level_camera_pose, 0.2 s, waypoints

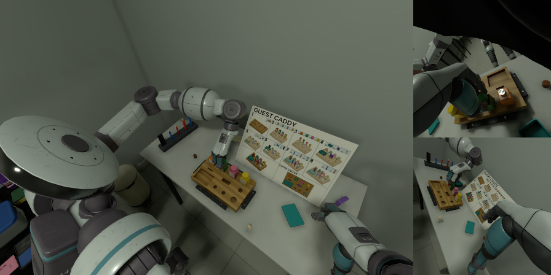R 234 570 108, -1 100 0, 10 0 99, 119, tips 21 -14 152, 30 130 154, 6 130 155. L -21 730 498, 1 100 -1, 47 0 88, 19, tips 21 -39 153, 34 -76 154, 9 -79 154. Camera 1634, -10 74 66, 99 13 0
R559642277499600500510500599119t500500500i500500500m500500500 L495683375501600499547500588019t500500500i500500500m500500500

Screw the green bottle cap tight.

L495683374500600500579500562004t500487496i499506499m500506498
